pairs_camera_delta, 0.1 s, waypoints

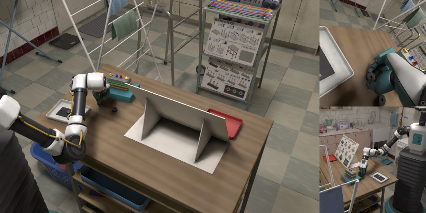R -289 -22 1498, 0 76 65, -12 -64 76, 21, tips 15 29 124, 24 65 125, 6 64 126, -10 43 57, -22 41 51. Base. Camera 993, -1 -76 -65

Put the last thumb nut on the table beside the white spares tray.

position x=+0 y=+13 z=+10 rotation rx=+0.0 ry=-0.7 rz=-0.5 grip=-16 thumb thumb_x=+0 thumb_y=+4 thumb_z=-1 index index_x=+0 index_y=-1 index_z=+0 middle middle_x=+0 middle_y=-3 middle_z=-1 ring ring_x=+0 ring_y=+0 ring_z=+0 little little_x=+1 little_y=+0 little_z=+1 | base forward=+0 left=+0 turn_left=+0.0
